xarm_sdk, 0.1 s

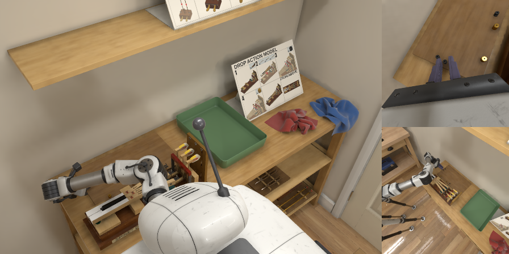R 876 2 907, 40 -59 -70, -82 -57 1, 17. Base. Camera -117 219 2093, 59 -44 -68, -59 -81 1
arm.set_servo_cartesian([876.1, 1.6, 907.2, 179.3, -45.9, -54.7])
arm.set_gripper_position(129)
base.move(0.0, 0.0, 0.0)

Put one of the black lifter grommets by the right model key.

arm.set_servo_cartesian([877.5, 1.8, 902.2, 179.3, -45.9, -54.7])
arm.set_gripper_position(198)
base.move(0.2, -0.3, 0.0)
